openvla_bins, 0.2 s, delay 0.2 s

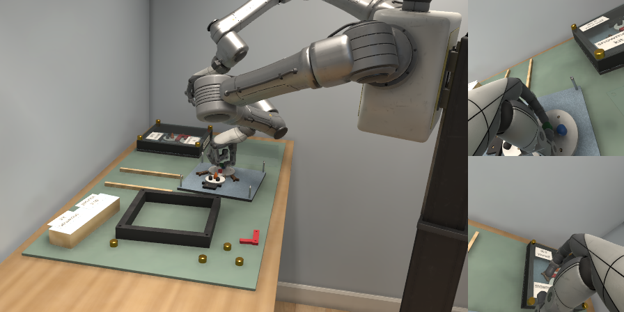R -114 -166 1635, -7 94 35, -84 -24 49, 14, tips 16 29 122, 18 72 124, 7 47 80, -10 44 71. L -39 32 1605, -8 89 45, 99 3 13, 2, tips 18 -39 122, 19 -65 123, 7 -48 69, -11 -46 61. Base. Camera 635, 6 -93 -35

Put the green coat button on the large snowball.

128 128 128 128 128 128 36 128 128 128 128 128 128 128 128 128 128 128 128 128 129 128 128 128 128 0 128 128 128 128 128 128 128 128 128 128 128 128 128 128 128
